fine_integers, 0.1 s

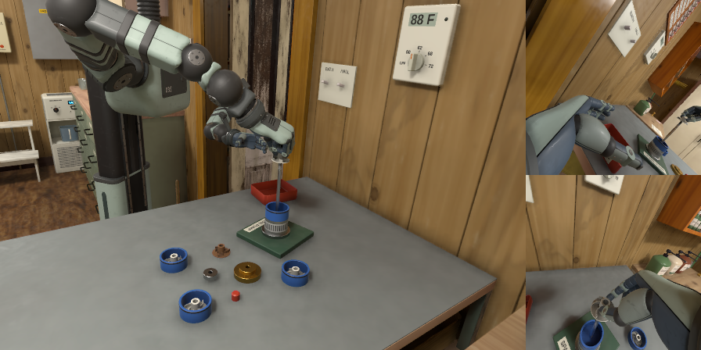R 557 -251 227, -2 50 -87, 100 4 0, 4, tips 13 27 105, 13 51 106, 6 37 57, -8 35 50. L 369 60 132, 40 -92 -3, -92 -40 -1, 80, tips 12 7 104, 18 -86 105, 3 -85 105, -10 -86 102. Base. Camera 752 -984 470, -29 88 -37, 95 32 4
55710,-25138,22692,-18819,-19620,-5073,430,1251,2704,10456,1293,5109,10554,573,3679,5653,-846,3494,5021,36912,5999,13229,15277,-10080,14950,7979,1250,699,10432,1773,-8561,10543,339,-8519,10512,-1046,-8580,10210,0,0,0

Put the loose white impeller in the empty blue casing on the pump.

55680,-25119,21466,-18819,-19612,-5079,0,1264,3168,10338,1375,4596,10423,570,3683,5670,-844,3493,4963,36928,6025,13221,15274,-10078,14952,7941,1254,700,10458,1765,-8500,10552,344,-8585,10508,-1040,-8557,10203,1,-5,-2
